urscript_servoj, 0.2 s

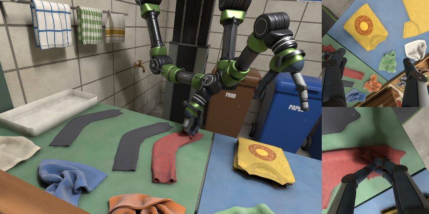R joints -60 19 76 -40 -98 -88, 390 170 823, 0 0 -100, -81 59 0, 0, tips 0 -6 145, 12 6 147, -12 4 146. L joints 23 12 131 -16 -95 -168, 484 435 1082, 12 12 -99, 71 69 17, 126, tips 0 75 145, 12 -74 147, -12 -74 147. Torso joints 656. Base. Camera 1111 264 1273, -86 -29 -43, -36 93 8
servoj([-1.0443, 0.3257, 1.3304, -0.7038, -1.7051, -1.5443]) # right
rq_move(255) # right
set_thumb([0.000, -0.006, 0.145]) # right
set_index([0.012, 0.006, 0.147]) # right
set_middle([-0.012, 0.004, 0.146]) # right
servoj([0.3999, 0.2122, 2.2863, -0.2830, -1.6562, -2.9236]) # left
rq_move(0) # left
set_thumb([0.000, 0.075, 0.145]) # left
set_index([0.012, -0.074, 0.147]) # left
set_middle([-0.012, -0.074, 0.147]) # left
set_torso([0.656])
set_base([0.000, 0.000, 0.0000])

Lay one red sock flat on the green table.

servoj([-1.0515, 0.3272, 1.3263, -0.7029, -1.7082, -1.5364]) # right
rq_move(188) # right
set_thumb([0.000, -0.029, 0.146]) # right
set_index([0.012, 0.030, 0.147]) # right
set_middle([-0.012, 0.030, 0.147]) # right
